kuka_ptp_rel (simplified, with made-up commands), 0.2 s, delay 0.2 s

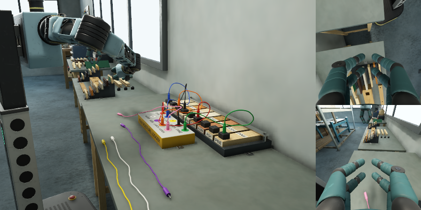R joints 80 89 -107 125 156 -37 -8, 370 -147 210, 17 91 -37, 98 -18 0, 14, tips 19 -15 131, 19 15 131, -19 16 131, -19 -15 131. L joints 71 74 -64 102 91 -98 3, 444 365 227, -4 -8 -100, -91 42 0, 14, tips 19 15 131, 19 -15 131, -19 -15 131, -19 15 131. Torso joints 740. Base. Camera -228 -1337 419, 55 79 -27, 82 -57 -2

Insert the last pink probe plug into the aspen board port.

R: PTP_REL {A1 -0.12, A2 0.12, A3 -0.07, A4 -0.60, A5 0.77, A6 -0.65, A7 -0.91}
R: GRIP(14.1)
L: PTP_REL {A1 0.21, A2 -0.52, A3 0.01, A4 0.12, A5 -0.21, A6 -0.37, A7 0.62}
L: GRIP(13.5)
SET_base({forward -0.2, left 0.9, turn_left 0.01})
